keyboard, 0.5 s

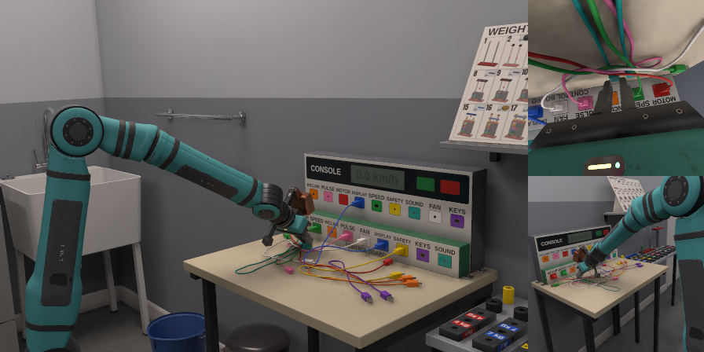R 109 499 1652, 51 68 53, -72 0 69, 15. Camera 531, -1 18 98, 100 4 0

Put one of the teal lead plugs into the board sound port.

> r10 x15
